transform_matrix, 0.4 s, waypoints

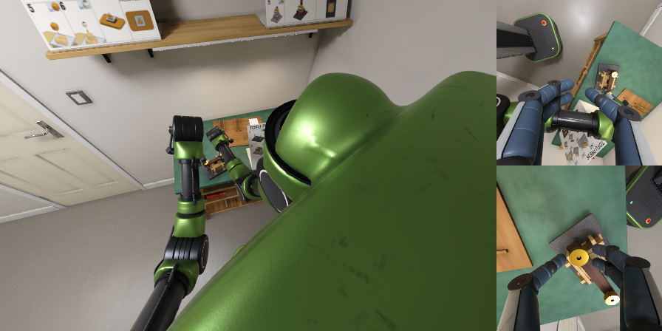R 583 -466 962, -6 5 -100, -67 74 8, 38, tips 0 -28 145, 12 27 147, -12 26 147. L 466 -248 1258, -1 0 -100, 94 -33 -1, 16, tips 0 17 146, 12 -16 146, -12 -16 147. Base. Head -54 57. Camera 76 -59 1814, 32 -43 -84, -81 -59 0
right matrix: -0.743 -0.667 -0.056 0.583 -0.669 0.741 0.052 -0.466 0.006 0.076 -0.997 0.962; gripper: 0.038; thumb: 0.000 -0.028 0.145; index: 0.012 0.027 0.147; middle: -0.012 0.026 0.147
left matrix: 0.331 0.944 -0.009 0.466 0.944 -0.331 0.000 -0.248 -0.003 -0.008 -1.000 1.258; gripper: 0.016; thumb: 0.000 0.017 0.146; index: 0.012 -0.016 0.146; middle: -0.012 -0.016 0.147
base: 0.000 0.000 0.000
head: -0.936 1.003

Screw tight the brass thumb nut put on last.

right matrix: -0.582 -0.811 -0.060 0.583 -0.813 0.580 0.040 -0.467 0.002 0.072 -0.997 0.962; gripper: 0.037
left matrix: 0.331 0.944 -0.008 0.466 0.944 -0.331 0.000 -0.248 -0.003 -0.007 -1.000 1.258; gripper: 0.017
